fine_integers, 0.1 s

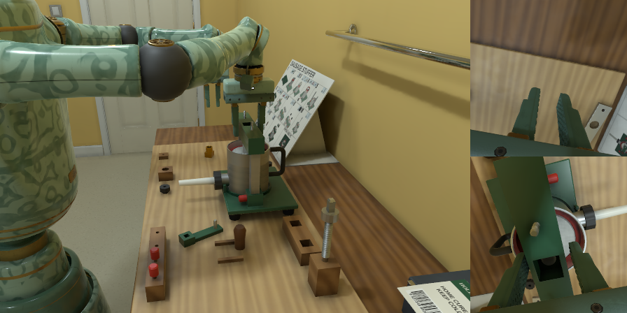R 569 -4 196, 0 0 -100, -100 0 0, 48. L 524 399 158, 1 0 -100, 100 -3 1, 22. Base. Camera 412 -822 485, 14 91 -39, 99 -15 -1
56906,-370,19581,-22154,22261,76,4796,52400,39886,15845,22516,21864,120,2157,0,0,0

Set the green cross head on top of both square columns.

56880,-400,19871,-22143,22279,82,4796,52400,39891,15858,22518,21864,118,2157,-13,-1,1
